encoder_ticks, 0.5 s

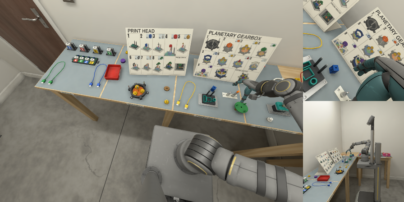R joints 116 57 93 115 -45 43 -22, 404 -218 171, 0 0 -100, 98 21 0, 81, tips 12 -13 102, 18 91 103, 4 91 104. Torso joints 596. Base. Camera 2 170 686, 46 9 -89, 19 -98 0
3364,2692,3109,3360,1537,2542,1803,81,12,-13,102,18,91,103,4,91,104,596,0,0,2048

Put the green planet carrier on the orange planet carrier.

3288,2669,2908,3245,1468,2425,1934,81,12,-13,102,18,91,104,4,91,104,594,0,0,2048
